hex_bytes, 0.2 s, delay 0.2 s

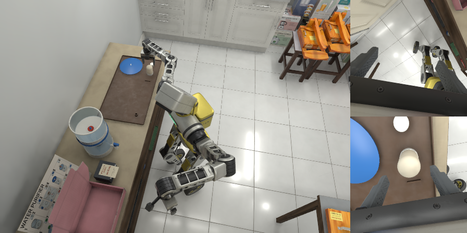R -204 1458 1454, 0 100 0, 99 0 -14, 78. L -25 1083 245, 0 100 0, -49 0 87, 110. Base. Camera 1591, 1 85 53, 100 -1 0

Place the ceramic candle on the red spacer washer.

808809849800800800495800800800800800800000800800800
